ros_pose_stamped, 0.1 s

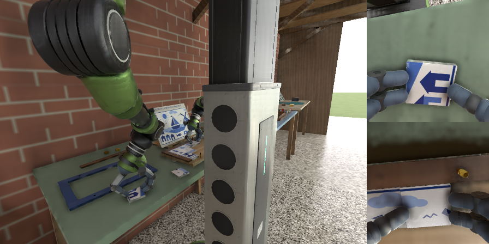R 304 -305 21, 0 0 -100, 0 -100 0, 42, tips 0 -29 128, 12 31 131, -12 30 131. L 170 195 6, 0 0 -100, 26 96 1, 42, tips 0 30 129, 12 -29 131, -12 -29 131. Base. Camera -294 455 358, 65 -73 -21, -75 -66 -3
right_pose: {position: {x: 0.3038, y: -0.3054, z: 0.0212}, orientation: {x: -1.000, y: -0.002, z: -0.001, w: 0.000}}
right_gripper: {position: 0.0423}
right_thumb: {thumb_x: 0.0000, thumb_y: -0.0289, thumb_z: 0.1285}
right_index: {index_x: 0.0115, index_y: 0.0305, index_z: 0.1310}
right_middle: {middle_x: -0.0115, middle_y: 0.0304, middle_z: 0.1312}
left_pose: {position: {x: 0.1700, y: 0.1952, z: 0.0063}, orientation: {x: 0.132, y: 0.991, z: 0.002, w: 0.001}}
left_gripper: {position: 0.0422}
left_thumb: {thumb_x: 0.0000, thumb_y: 0.0300, thumb_z: 0.1292}
left_index: {index_x: 0.0115, index_y: -0.0293, index_z: 0.1309}
left_middle: {middle_x: -0.0115, middle_y: -0.0294, middle_z: 0.1306}
base: {forward: 0.0000, left: 0.0000, turn_left: 0.000}

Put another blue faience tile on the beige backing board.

right_pose: {position: {x: 0.3054, y: -0.3052, z: 0.0202}, orientation: {x: -1.000, y: -0.001, z: -0.001, w: -0.001}}
right_gripper: {position: 0.0471}
right_thumb: {thumb_x: 0.0000, thumb_y: -0.0321, thumb_z: 0.1287}
right_index: {index_x: 0.0115, index_y: 0.0322, index_z: 0.1309}
right_middle: {middle_x: -0.0115, middle_y: 0.0321, middle_z: 0.1311}
left_pose: {position: {x: 0.1701, y: 0.1952, z: 0.0064}, orientation: {x: 0.132, y: 0.991, z: 0.002, w: 0.000}}
left_gripper: {position: 0.0273}
left_thumb: {thumb_x: 0.0000, thumb_y: 0.0239, thumb_z: 0.1272}
left_index: {index_x: 0.0115, index_y: -0.0244, index_z: 0.1297}
left_middle: {middle_x: -0.0115, middle_y: -0.0245, middle_z: 0.1296}
base: {forward: 0.0001, left: 0.0001, turn_left: 0.000}
